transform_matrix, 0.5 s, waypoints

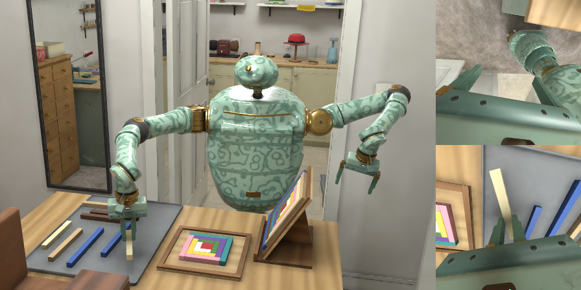R 626 -386 75, 0 0 -100, 24 -97 0, 16. L 259 361 111, -22 -15 -96, -21 -96 19, 110. Base. Camera 1842 -63 806, -94 -5 -33, -6 100 2
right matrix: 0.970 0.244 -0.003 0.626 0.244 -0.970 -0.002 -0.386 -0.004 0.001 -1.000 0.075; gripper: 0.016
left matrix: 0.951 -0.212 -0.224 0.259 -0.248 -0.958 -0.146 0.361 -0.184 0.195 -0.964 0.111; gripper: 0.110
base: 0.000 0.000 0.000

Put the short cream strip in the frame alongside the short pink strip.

right matrix: 0.972 0.236 -0.002 0.626 0.236 -0.972 -0.002 -0.386 -0.002 0.002 -1.000 0.075; gripper: 0.009
left matrix: 0.952 -0.211 -0.220 0.260 -0.246 -0.958 -0.148 0.361 -0.180 0.195 -0.964 0.111
base: 0.001 -0.005 0.014
